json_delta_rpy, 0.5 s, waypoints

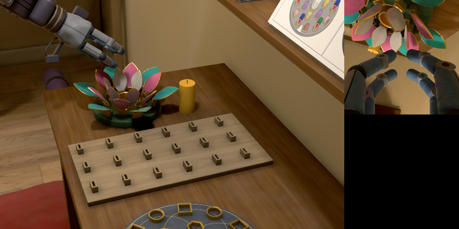R 718 -506 128, -3 -76 -65, 95 19 -26, 15, tips 18 -15 147, 18 16 146, -18 16 147, -18 -16 147. Base. Camera -420 -248 678, 80 -29 -52, -34 -94 0

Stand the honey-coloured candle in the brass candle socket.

{"arm": {"position": {"x": -86.1, "y": -140.4, "z": -10.7}, "rotation": {"roll": 18.5, "pitch": -10.6, "yaw": -29.3}, "thumb": {"thumb_x": 0.0, "thumb_y": -0.1, "thumb_z": 0.0}, "index": {"index_x": 0.0, "index_y": -0.2, "index_z": 0.0}, "middle": {"middle_x": 0.0, "middle_y": -0.1, "middle_z": 0.0}, "ring": {"ring_x": 0.0, "ring_y": -0.1, "ring_z": 0.0}}, "base": {"forward": 0.0, "left": 0.1, "turn_left": 0.0}}
